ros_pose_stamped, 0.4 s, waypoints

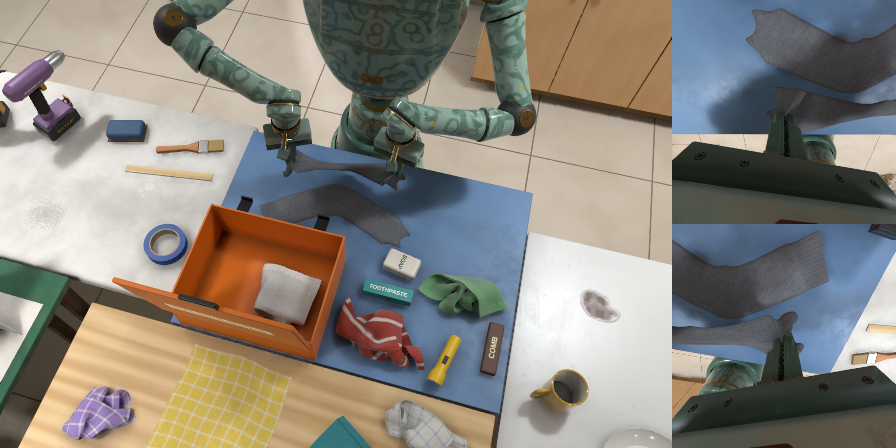R 370 -158 122, 0 -1 -100, 42 -91 1, 3. L 344 113 123, 0 1 -100, -25 -97 -1, 3. Base. Camera 1177 200 1368, -46 -14 -88, -25 97 -2
right_pose: {position: {x: 0.3698, y: -0.1581, z: 0.1219}, orientation: {x: 0.976, y: 0.217, z: -0.003, w: 0.007}}
right_gripper: {position: 0.0032}
left_pose: {position: {x: 0.3443, y: 0.1127, z: 0.1225}, orientation: {x: -0.992, y: 0.128, z: -0.002, w: 0.005}}
left_gripper: {position: 0.0033}
base: {forward: 0.0000, left: 0.0000, turn_left: 0.000}

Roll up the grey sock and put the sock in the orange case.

right_pose: {position: {x: 0.3960, y: -0.1578, z: 0.1209}, orientation: {x: 0.976, y: 0.217, z: 0.005, w: 0.020}}
right_gripper: {position: 0.0024}
left_pose: {position: {x: 0.3705, y: 0.1107, z: 0.1215}, orientation: {x: -0.991, y: 0.128, z: -0.005, w: 0.022}}
left_gripper: {position: 0.0015}
base: {forward: -0.0001, left: -0.0001, turn_left: 0.000}
